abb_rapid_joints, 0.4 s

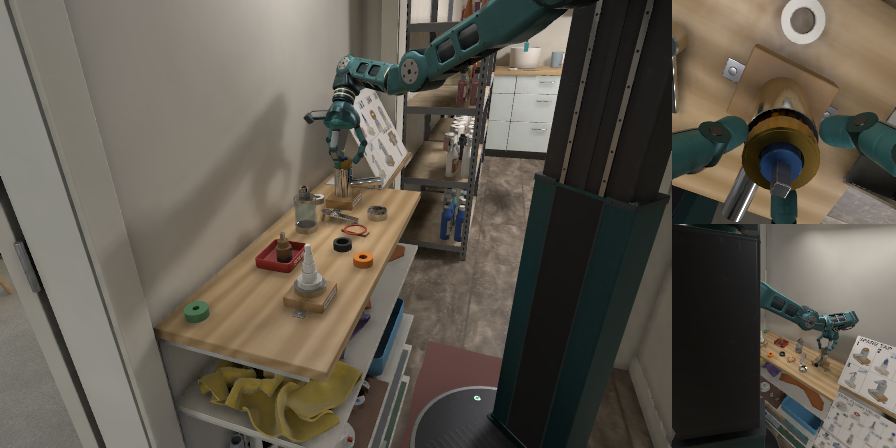R joints 80 56 39 37 -112 69, 233 -512 1034, 0 0 -100, -77 -64 0, 52, tips 0 -35 152, 30 17 153, -30 17 153. Torso joints 811. Base. Camera 756 523 1381, -39 -82 -43, -90 44 -3
MoveAbsJ [79.8,55.6,38.6,36.8,-111.6,69.1], vmax, fine, tool0;
g_MoveTo 52.3;
Set_thumb [0.0,-34.5,152.1];
Set_index [29.8,17.2,152.5];
Set_middle [-29.8,17.2,152.7];
Set_torso [811.1];
Set_base [0.0,0.0,0.0];

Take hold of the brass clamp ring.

MoveAbsJ [79.2,61.3,26.1,32.8,-111.7,56.9], vmax, fine, tool0;
g_MoveTo 52.8;
Set_thumb [0.0,-34.1,152.2];
Set_index [29.4,16.9,152.4];
Set_middle [-30.0,17.2,152.6];
